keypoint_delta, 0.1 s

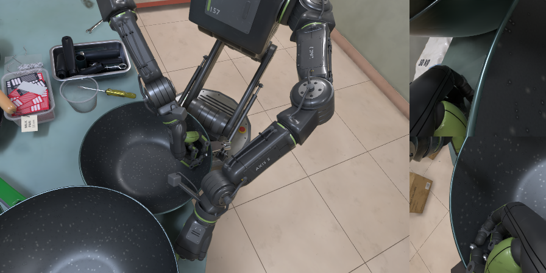R 110 669 367, 88 48 0, -35 63 -69, 0, tips 18 35 106, 19 56 108, 6 44 68, -10 41 60, -21 40 55. L 63 753 137, 0 100 0, 43 0 91, 0, tips 18 -35 106, 19 -55 107, 7 -44 66, -10 -41 59, -22 -41 54. Camera 750, 13 83 54, 99 -16 0

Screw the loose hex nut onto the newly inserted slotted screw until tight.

R500500500502497503498503497t500502499i501498499m500500500r500500500l500500500 L502495500498499503494499495t500498500i500502499m500500500r500500500l500500500
